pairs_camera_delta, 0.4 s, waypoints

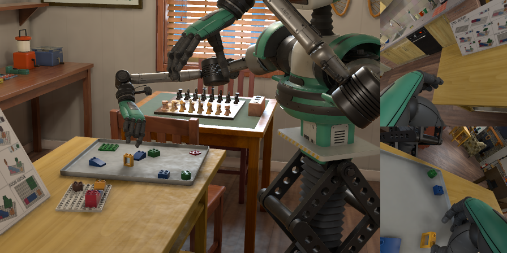R -194 51 1897, -16 98 13, 59 20 -78, 28, tips 15 17 125, 15 76 125, 6 44 74, -10 40 66, -21 39 60. L 20 -114 1177, -2 96 26, 96 -6 27, 96, tips 15 12 123, 21 -106 124, 4 -106 125, -13 -107 122, -28 -104 102. Base. Camera 637, 2 -97 -26

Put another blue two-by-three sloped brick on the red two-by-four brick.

R: position x=+13 y=-5 z=+59 rotation rx=+0.5 ry=-20.5 rz=-3.8 grip=+1 thumb thumb_x=+0 thumb_y=+0 thumb_z=+0 index index_x=+0 index_y=+0 index_z=+1 middle middle_x=+0 middle_y=+0 middle_z=+0 ring ring_x=+0 ring_y=+0 ring_z=+0 little little_x=+0 little_y=+0 little_z=+0 | base forward=+0 left=+0 turn_left=+0.0
